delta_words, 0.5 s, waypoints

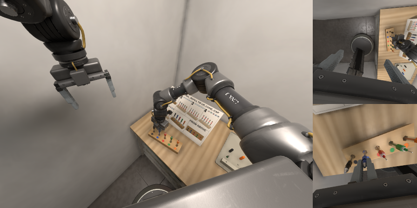R 23 665 388, 1 100 1, 76 0 -66, 11. L -208 245 259, 4 100 -8, 88 0 48, 110. Base. Camera 787, 0 72 69, 100 0 0

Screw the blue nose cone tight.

R right 1 cw 61 close 3 L right 0 B500500500
